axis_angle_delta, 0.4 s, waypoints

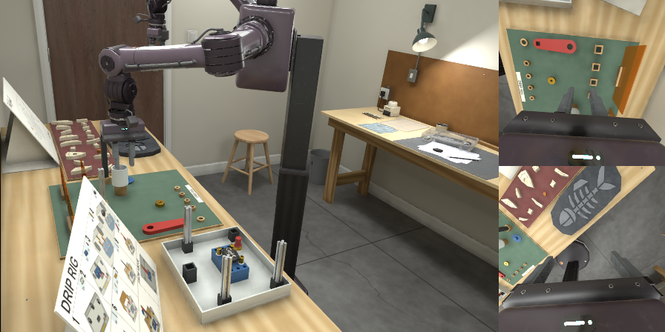R 505 -182 393, 0 0 -100, 0 -100 0, 110. L 383 471 199, 0 0 -100, 82 58 0, 30. Base. Camera -58 1468 655, 8 -92 -39, -99 -12 8

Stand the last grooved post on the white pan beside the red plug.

right position: -0.1 0.0 0.0; rotation: 0.98 0.15 0.10 0.1
left position: 7.9 -4.3 -0.8; rotation: 0.65 -0.69 -0.31 0.1
base: 0.0 0.0 0.0
